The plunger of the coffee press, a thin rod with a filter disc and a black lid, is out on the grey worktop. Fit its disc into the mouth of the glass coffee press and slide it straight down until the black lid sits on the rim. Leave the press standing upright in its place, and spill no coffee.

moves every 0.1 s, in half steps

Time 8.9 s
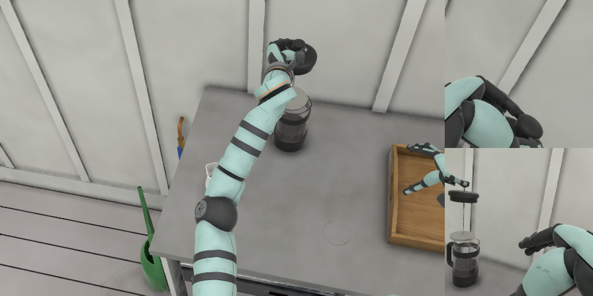C552 R597711404440570539523469592081t513490603i518589604m503590605e656677303 L542689482572523565567500426016t512482605i512444605m506463555e492719382

L516512524500492500500
L511512515502494501500
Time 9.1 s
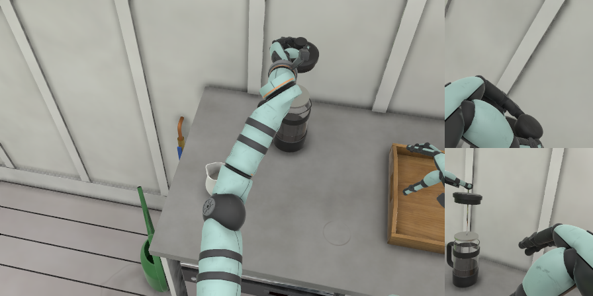C552 R597710404440570539523469592081t513490603i518589604m503590605e656677303 L543690485570523567569500428016t512482605i512444605m506463555e496717382

L504510506
L501508498
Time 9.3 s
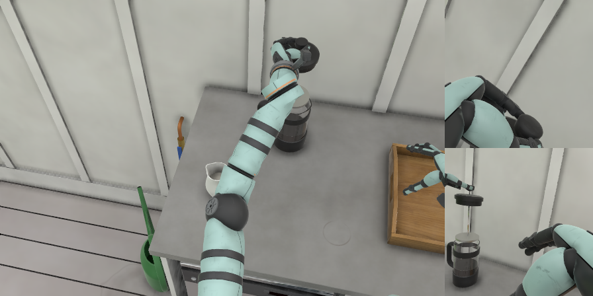C552 R597710404440570539523469592081t513490603i518589604m503590605e656677303 L544691486570523568570500428016t512482605i512444605m506463555e498717382

L499506497
hold
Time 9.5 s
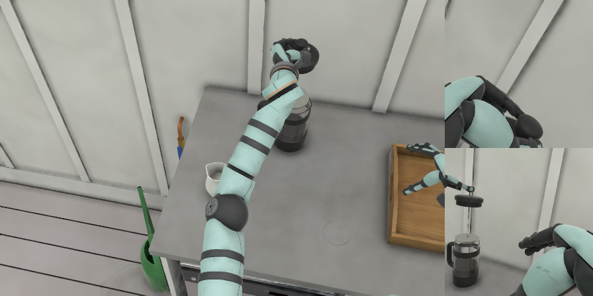C552 R597710404440570539523469592081t513490603i518589604m503590605e656677303 L544692486570523568570500428016t512482605i512444605m506463555e498718382

L500500496
hold
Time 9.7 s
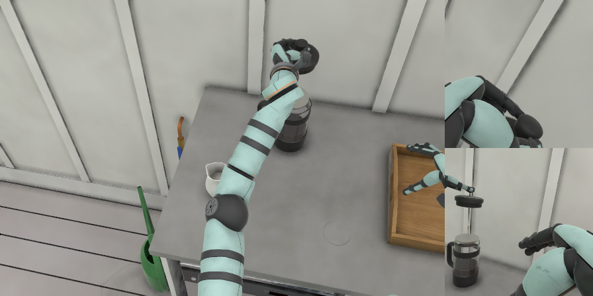C552 R597710404440570539523469592081t513490603i518589604m503590605e656677303 L544692486570523568570500428016t512482605i512444605m506463555e498718382

hold
hold
